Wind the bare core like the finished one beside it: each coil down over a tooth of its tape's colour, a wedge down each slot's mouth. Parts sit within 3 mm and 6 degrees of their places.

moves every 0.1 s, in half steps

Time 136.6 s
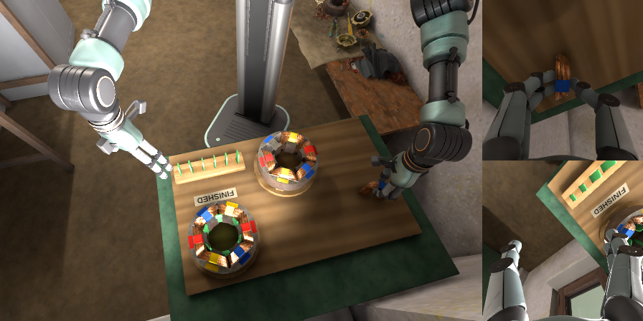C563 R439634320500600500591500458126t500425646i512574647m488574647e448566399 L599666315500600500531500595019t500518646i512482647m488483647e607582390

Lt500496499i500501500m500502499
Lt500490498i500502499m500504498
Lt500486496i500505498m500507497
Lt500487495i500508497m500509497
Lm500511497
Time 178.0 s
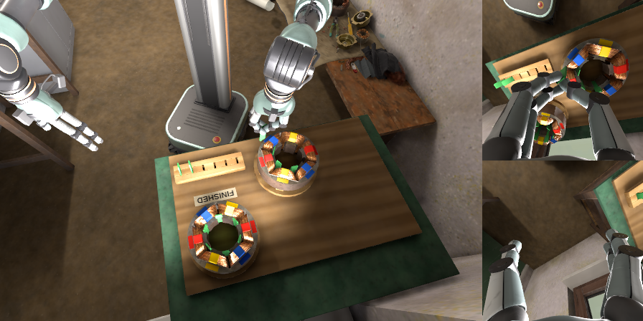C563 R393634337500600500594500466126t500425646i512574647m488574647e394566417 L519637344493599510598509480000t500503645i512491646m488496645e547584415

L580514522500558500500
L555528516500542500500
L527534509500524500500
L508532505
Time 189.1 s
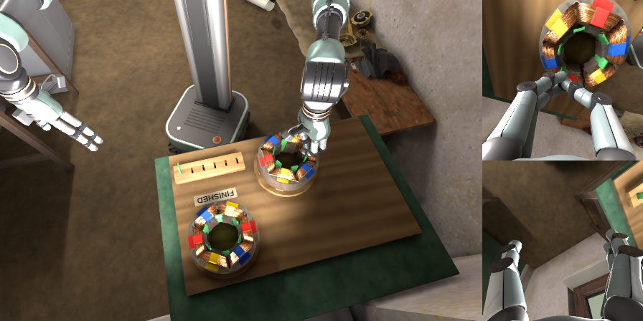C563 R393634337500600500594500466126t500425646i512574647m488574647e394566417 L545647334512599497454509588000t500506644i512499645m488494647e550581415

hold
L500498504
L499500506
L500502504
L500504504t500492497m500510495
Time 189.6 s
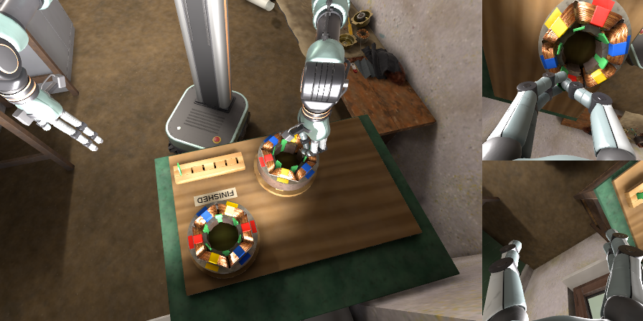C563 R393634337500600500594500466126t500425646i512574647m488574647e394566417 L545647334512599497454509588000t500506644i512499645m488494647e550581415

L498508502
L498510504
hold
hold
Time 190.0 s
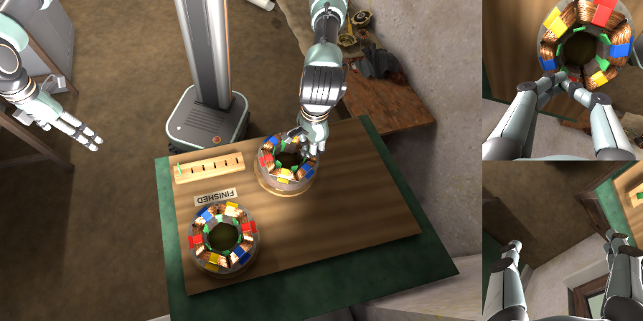C563 R393634337500600500594500466126t500425646i512574647m488574647e394566417 L545649334512599497454509588000t500506645i512499645m488495646e549582415

hold
L500508502500502498500
L500522502500504498500
L498532502
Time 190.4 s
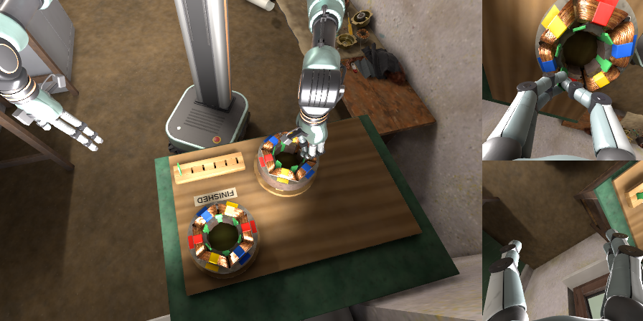C563 R393634337500600500594500466126t500425646i512574647m488574647e394566417 L545652334513599497455509589000t500506645i512499645m488495646e548583415

L498536502
L500532504498500498500
L500522504
L500514504
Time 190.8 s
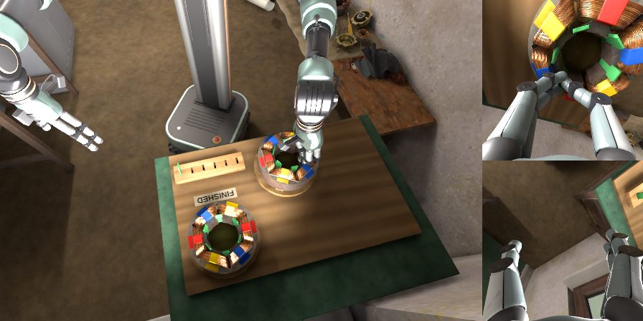C563 R393634337500600500594500466126t500425646i512574647m488574647e394566417 L545659335513599496456509589000t500506645i512499645m488495646e544586415

L500506502
L500502502
hold
hold
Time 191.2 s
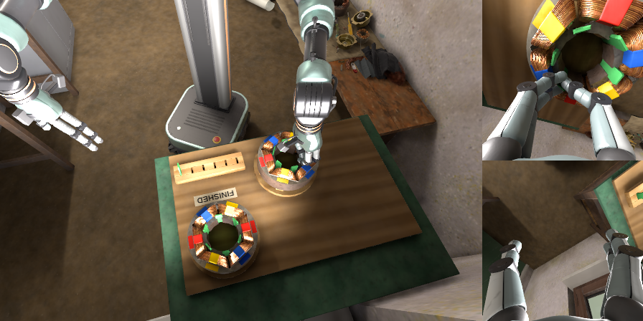C563 R392634337500600500594500466126t500425646i512574647m488574647e394566417 L545660334514599496456510589000t500506645i512499645m488495646e544587415

L502496504t500494497i500504498m500508497
L502492504t500498499i500501499m500503499
L500480502t500501500i500499500m500499500
L496466502500502500500t500502500i500498500m500498500
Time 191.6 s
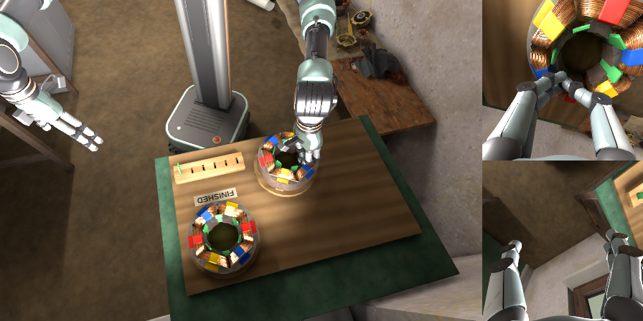C563 R393634337500600500594500466126t500425646i512574647m488574647e394566417 L545658334514599496456510589000t500507645i512498645m488494647e544586415

L472462501500510502500t500503500i500497500m500497500
L442466500498520504500t500504500i500495500m500496500
L410478499497528506500t500509500i500487501m500491499
L388488498499534508500t500508500
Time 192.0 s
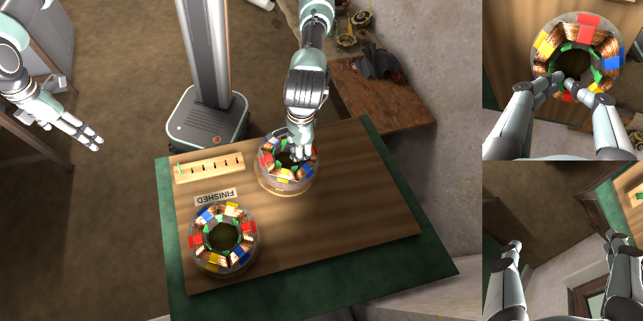C563 R393634337500600500594500466126t500425646i512574647m488574647e394566417 L535652334511599493467510594006t500512645i512492646m488487647e543587416

L382492496499536508500i500491501m500495499
L384496496499536506500
L390498497499536506500t500501500i500498500
L390496497499536508500
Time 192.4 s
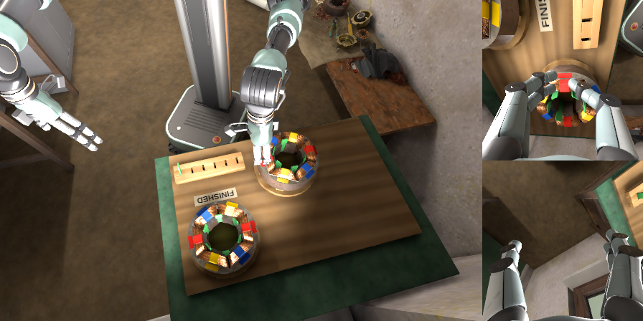C563 R392634337500600500594500466126t500425646i512574647m488574647e394566417 L510652333504600491493509599018t500518645i512484646m488482646e529595415

L388498496499534508500i500499500
L386498496499534506500
L388498496501536506500
L390496497501536506500
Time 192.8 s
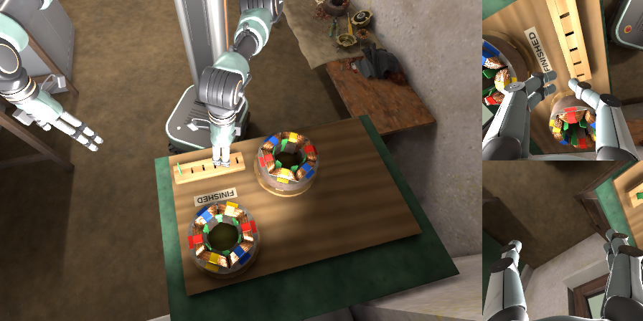C563 R393634337500600500594500466126t500425646i512574647m488574647e394566417 L486652332496600492518509598018t500518645i512483646m488482646e511599413

L388498496501536506500
L392504495501534506500
L400514496501532506500
L416524497501528506500
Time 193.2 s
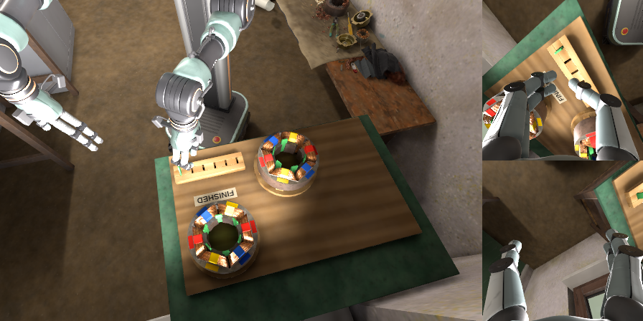C563 R393634337500600500594500466126t500425646i512574647m488574647e394566417 L464654331490599495542509590018t500518645i512483646m488482646e494598410

L442530500502520504500
L474530501500512502500
L492522503
L500512502
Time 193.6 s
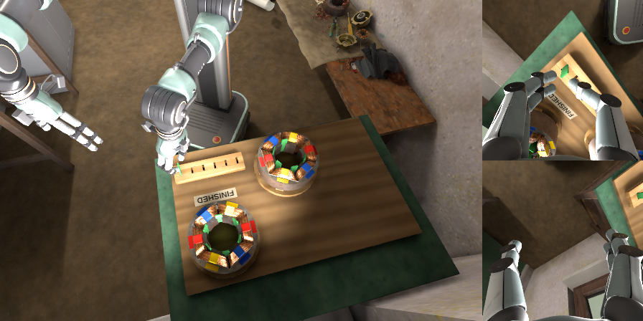C563 R392634337500600500594500466126t500425646i512574647m488574647e394566417 L455660331488599497551509586018t500518645i512483646m488482646e488596408

L502502502500500500500
hold
L500498502
hold
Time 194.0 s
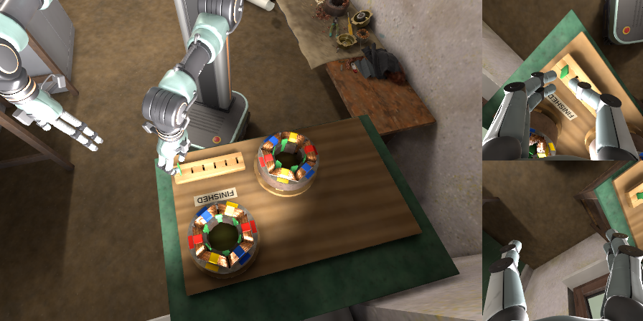C563 R393634337500600500594500466126t500425646i512574647m488574647e394566417 L456661330488599497551508586018t500518645i512483646m488482646e488596408

Lt500496500i500504500m500503500
L502502502500498500500m500504500
L504510502t500495500i500505500m500504500
L504518504500498500500t500495500i500505500m500504500
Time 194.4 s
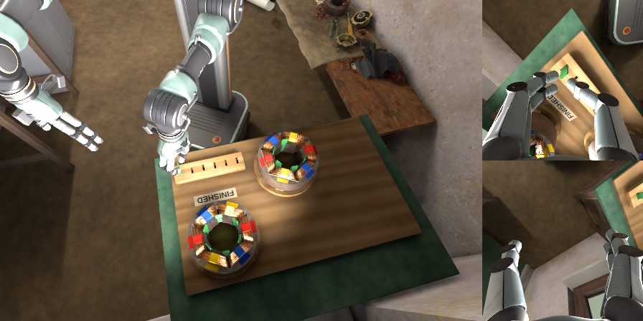C563 R393634337500600500594500466126t500425646i512574647m488574647e394566417 L456662331488599497550508586011t500514645i512486646m488485646e488596407

L502522504t500496500i500505500m500504500
L500520504500498500500t500495500i500505500m500504500
L498512502t500495500i500505500m500504500
L500506502t500495500i500505500m500504500
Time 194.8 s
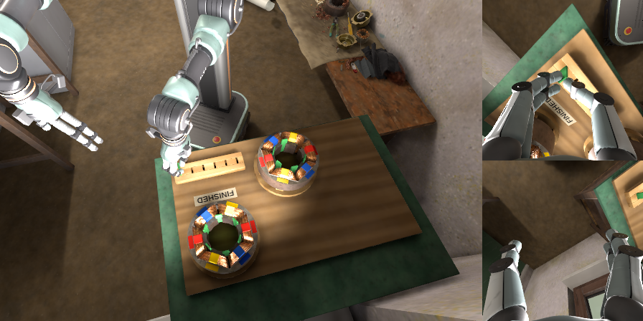C563 R393634337500600500594500466126t500425646i512574647m488574647e394566417 L456666331488599497549508587001t500509645i512492647m488490646e488596407

L500502502i500501500m500504500
Lt500501500m500505500
Lt500498499i500503499m500501500
Lt500494497i500507497m500502498
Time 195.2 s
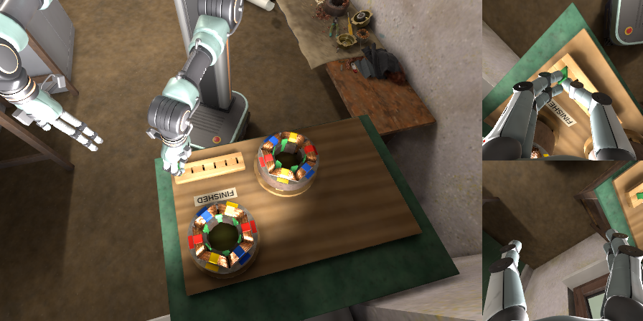C563 R393634337500600500594500466126t500425646i512574647m488574647e394566417 L456667331488599497549508587000t500507646i512492647m488494646e488596407

Lt500490495i500509496m500504497
Lt500489495i500510496m500505497
Lt500491496
hold
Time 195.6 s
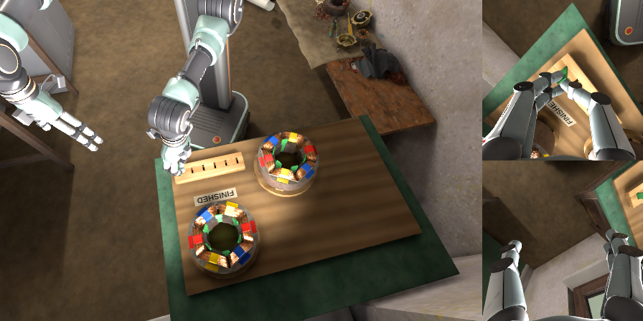C563 R392634337500600500594500466126t500425646i512574647m488574647e394566417 L456667331488599497549508587000t500505644i512493647m488496645e488596407

L500490502
L500480502
L500456502
L502432502500504500500
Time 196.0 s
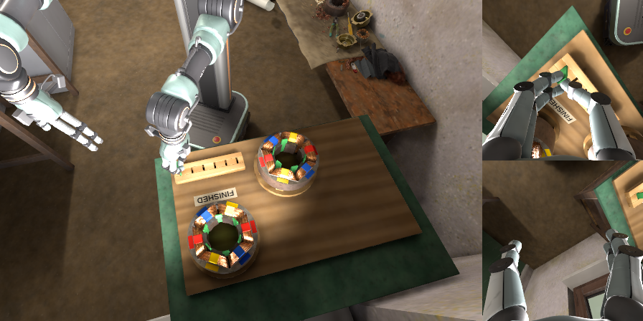C563 R393634337500600500594500466126t500425646i512574647m488574647e394566417 L456663331488599497549508587000t500505645i512493647m488496645e489596408

L510414503500528500500
L519410506500552500500
L533418507500562500500
L547432509500564500500
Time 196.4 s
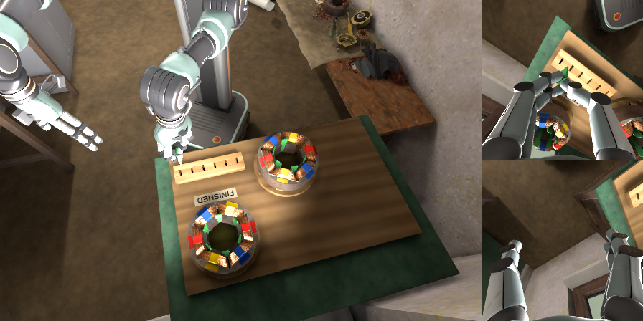C563 R392634337500600500594500466126t500425646i512574647m488574647e394566417 L460645331488599501574509567000t500505645i512493647m488496645e492596407

L563450513500566500500
L577466516500568500500
L591480517500574500500
L594494520500576500500
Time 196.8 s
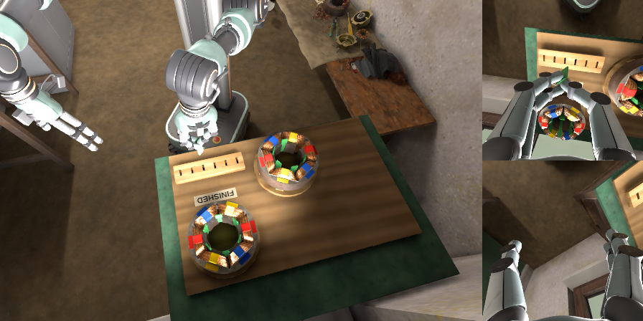C563 R393634337500600500594500466126t500425646i512574647m488574647e394566417 L476637334489599506597509522000t500505645i512493647m488496645e505595405

L598498520500578500500
L598498520500578498500i500511495
L600498520500580498500
L596498520500578500500
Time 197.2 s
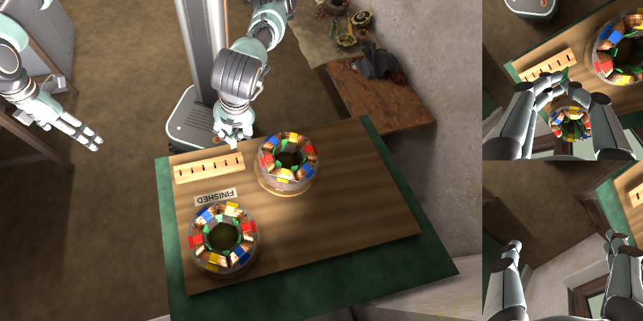C563 R393634337500600500594500466126t500425646i512574647m488574647e394566417 L498637338495599511594509466000t500505645i512493647m488496645e522593407

L598498520500578500500
L598498520500578498500
L596498520500578498500
L598498522500578500500
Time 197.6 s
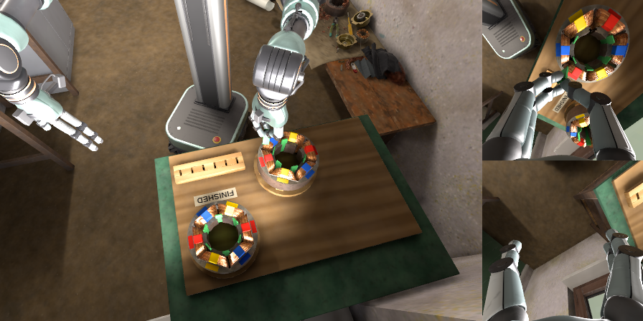C563 R393634337500600500594500466126t500425646i512574647m488574647e394566417 L519637341502599512560509420000t500505645i512493647m488496645e539587411

L598502522500578500500
L594510522500576500500
L575520518500564500500
L551528511500548500500
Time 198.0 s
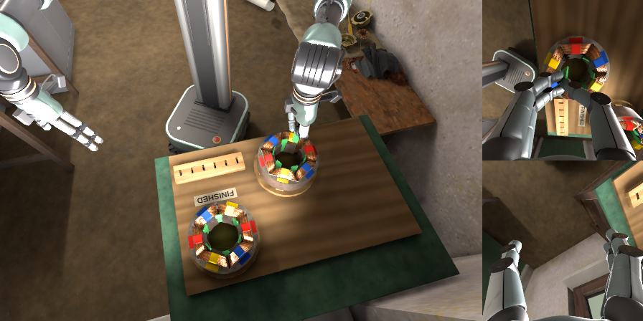C563 R393634338500600500594500466126t500425646i512574647m488574647e394566417 L539640345508599510511509401000t500505645i512493647m488496645e554579416

L525530507498526500500
L508528505
L498518504
L498510504500500500500
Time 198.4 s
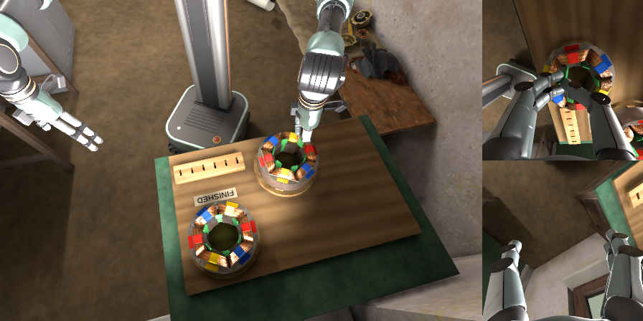C563 R392634337500600500594500466126t500425646i512574647m488574647e394566417 L542646345509599509499509400000t500505645i512493647m488496645e554580418

hold
hold
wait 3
L498498502
L496500504
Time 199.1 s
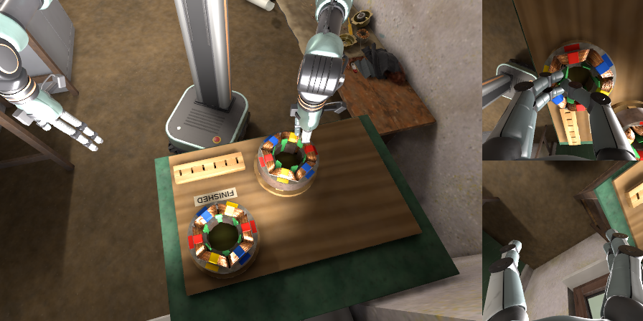C563 R393634337500600500594500466126t500425646i512574647m488574647e394566417 L542647345509599509499509400000t500505645i512493647m488496645e553580418

L496502504
L498506504
L500508504t500493497i500512495
L500508504
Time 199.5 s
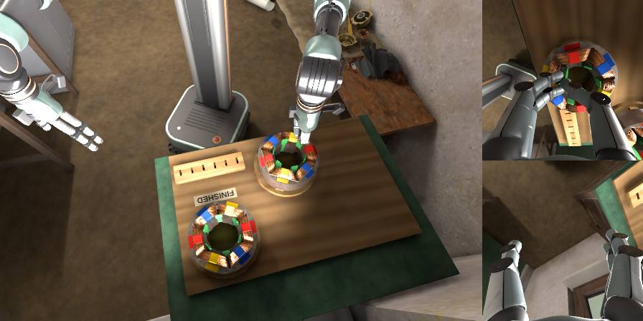C563 R393634337500600500594500466126t500425646i512574647m488574647e394566417 L542648346509599509499509400000t500505645i512493647m488496645e552581418

hold
L498500502
hold
hold
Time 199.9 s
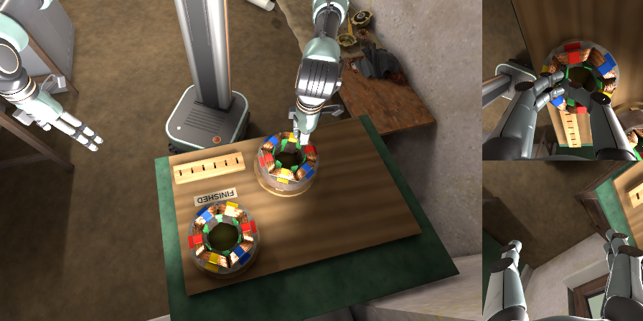C563 R393634337500600500594500466126t500425646i512574647m488574647e394566417 L542649346509599509499509400000t500505645i512494647m488496644e552582418

L502508502502496502500
L504522500502494502500
L502532500502496502500
L500536502
